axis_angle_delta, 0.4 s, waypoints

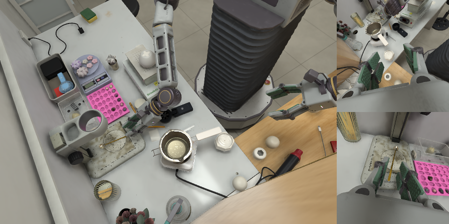R 824 -6 827, 80 -28 -54, -34 -94 -1, 30. L 455 357 1040, 45 -55 -70, -74 -67 4, 63. Camera 871 390 1659, -24 -37 -90, -73 68 -9

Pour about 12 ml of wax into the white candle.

right position: -4.6 1.5 6.7; rotation: 0.15 0.74 0.66 6.4; gripper: 7.2
left position: 4.8 -3.1 -2.7; rotation: 0.40 0.35 0.85 7.5; gripper: 5.2
